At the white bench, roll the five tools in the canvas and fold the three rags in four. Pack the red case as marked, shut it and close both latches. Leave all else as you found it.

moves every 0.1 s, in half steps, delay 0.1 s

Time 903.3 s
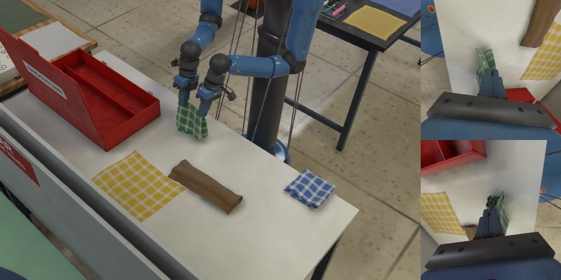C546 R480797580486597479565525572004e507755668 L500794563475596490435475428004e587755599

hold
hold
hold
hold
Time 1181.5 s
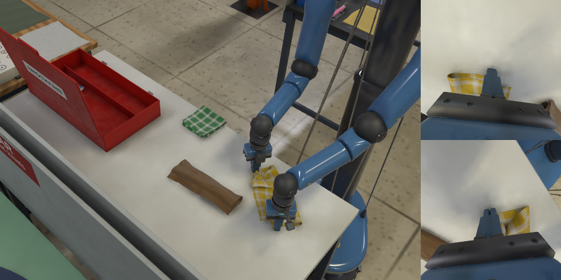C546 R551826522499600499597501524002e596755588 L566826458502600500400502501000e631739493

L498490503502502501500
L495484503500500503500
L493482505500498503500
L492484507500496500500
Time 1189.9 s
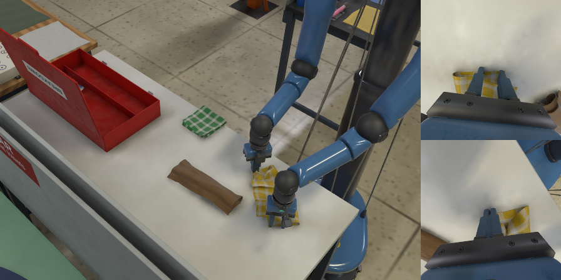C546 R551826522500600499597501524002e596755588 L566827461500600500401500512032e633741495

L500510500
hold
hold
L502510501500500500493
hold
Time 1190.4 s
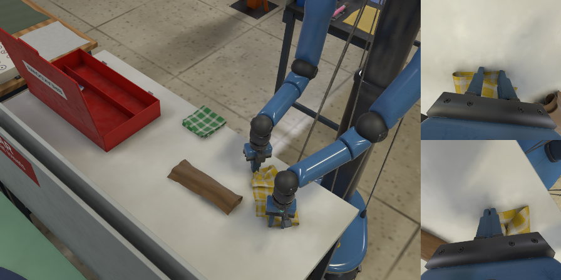C546 R551826522499600499597501524002e596755588 L566827461500600500401500512032e633740495

L502508501498500499492
hold
hold
L503510500
L503510500501500498496
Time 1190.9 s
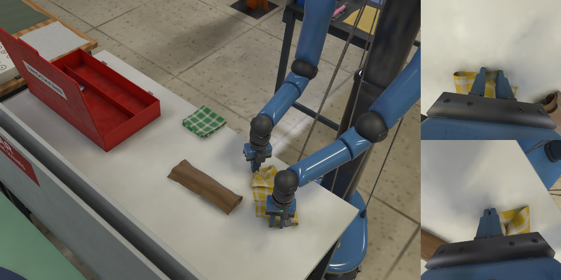C546 R551826522499600499597501524002e596755588 L566827461500600499401500512024e633740495

hold
hold
hold
L503508500500500500493
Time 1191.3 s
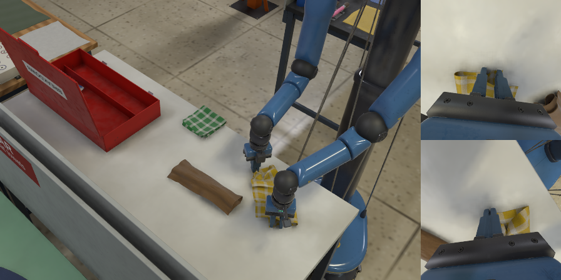C546 R551826522499600499597501524002e596755588 L566827461500600500401500512021e632740495

hold
hold
hold
L503510500501500498496
hold
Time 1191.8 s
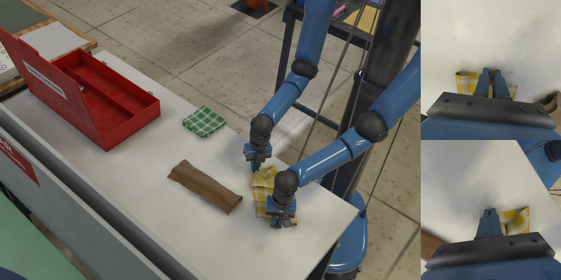C546 R551826522499600499597501524002e596755588 L566827461500600500401500512014e633740495

L504510501498500499500
hold
L503508502500500500496
hold
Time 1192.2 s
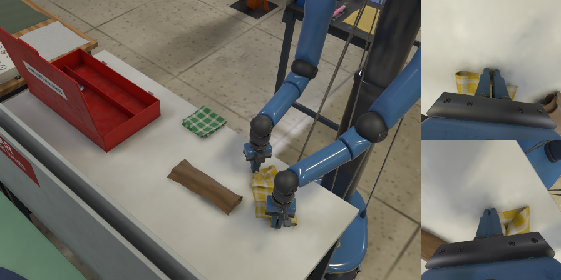C546 R551826522499600499597501524002e596755588 L566827460500600499401500512011e633740495

L503510500
hold
hold
hold
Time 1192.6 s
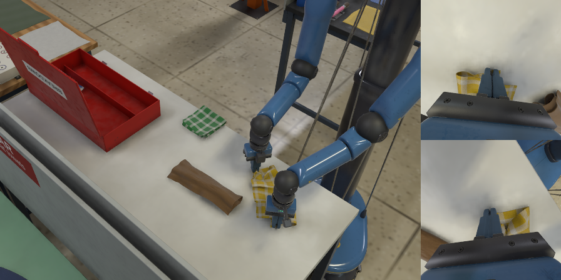C546 R551826522499600499597501524002e596755588 L566827461499600500401500512006e633740495

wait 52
L504510501500500497505
hold
L503508500500500500495
hold
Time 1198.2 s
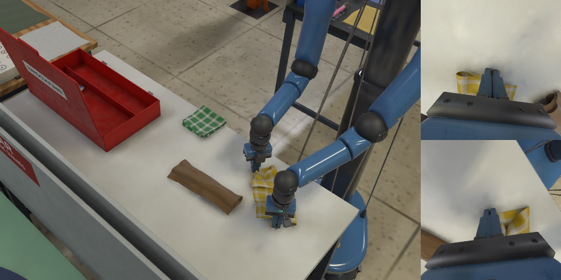C546 R551826522499600499597501524002e596755588 L566827461500600500401500512006e632740495

hold
hold
L503506502
hold
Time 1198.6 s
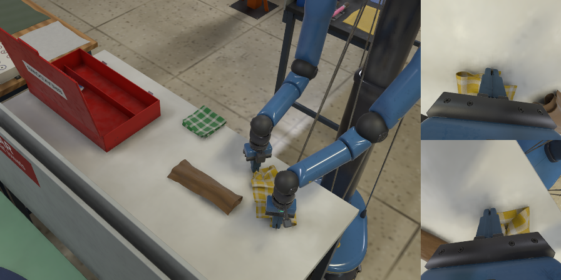C546 R551826522499600499597501524002e596755588 L566826460499600500401500512002e633740495

hold
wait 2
R501494498 L503496502500498497500
R504482498501502498500 L505484504500496497500
R507470495 L505470504500494500500
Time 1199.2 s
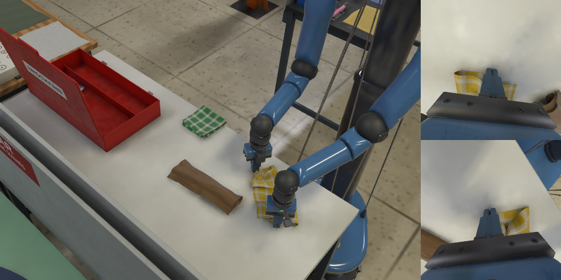C546 R551826522500600500597501524002e596755588 L566826461500600500401500511002e633741495

R508462493502500501500 L509462505500490500500
R508460493500496503500 L517462504502488501500
R507462495499494504500 L522462502501486506500
R505464494499492504500 L523464500501484506500
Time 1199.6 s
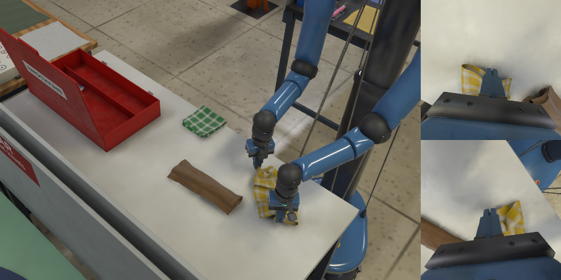C546 R553818521499600500597501524002e596755588 L568819462500600500400500504002e638744498

R503466493498492506500 L520466501501484506500
R502468494498494506500 L518468499499486504500
R504470495499494504500 L518470499499488504500
R505476497500494503500 L516476500500490503500
